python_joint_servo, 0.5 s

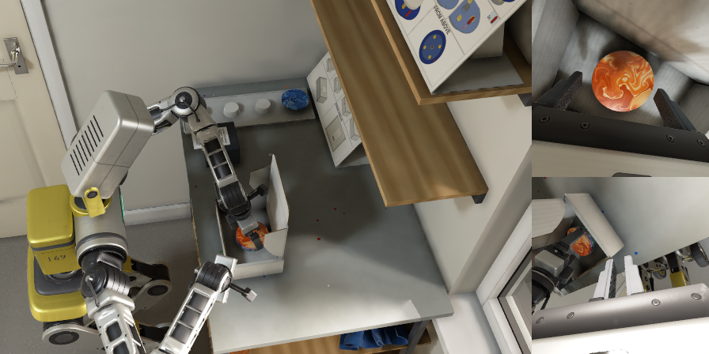R joints 125 81 -105 131 -69 73 -100, 350 -221 940, 25 41 -87, -42 -77 -48, 14. L joints 112 5 -112 92 -83 72 -83, 453 -23 844, 25 6 -97, 23 -97 0, 108. Torso joints 273. Base. Camera 196 -1030 2433, 17 59 -79, 97 -23 4
right.servo_j([2.189, 1.419, -1.834, 2.292, -1.205, 1.268, -1.750])
right.gripper.move(0.014)
left.servo_j([1.962, 0.087, -1.955, 1.605, -1.444, 1.259, -1.445])
left.gripper.move(0.108)
torso.move(0.273)
base.move(0.000, 0.000, 0.000)

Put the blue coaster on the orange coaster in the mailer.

right.servo_j([2.190, 1.419, -1.833, 2.292, -1.203, 1.269, -1.750])
left.servo_j([2.140, 0.433, -1.922, 1.949, -1.383, 1.335, -1.474])
